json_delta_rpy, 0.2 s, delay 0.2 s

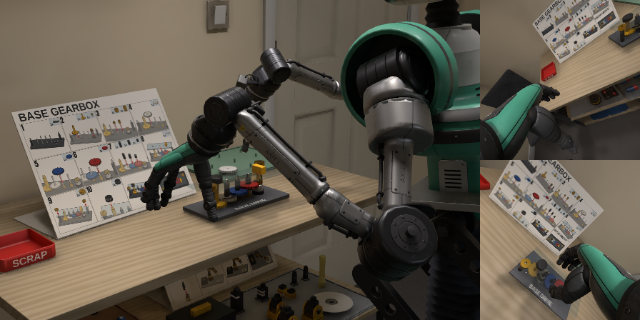R 512 55 171, 0 0 -100, 100 0 0, 45, tips 15 17 124, 21 77 125, 4 77 125, -12 78 122, -27 80 109. L 315 456 174, 0 0 -100, -100 0 0, 96, tips 15 12 123, 21 -106 124, 4 -106 125, -13 -107 122, -28 -104 102. Base. Camera -413 1284 580, 57 -77 -28, -80 -59 0

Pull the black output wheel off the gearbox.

{"right": {"position": {"x": 5.1, "y": 4.6, "z": -4.3}, "rotation": {"roll": 0.0, "pitch": 0.0, "yaw": 6.9}}}
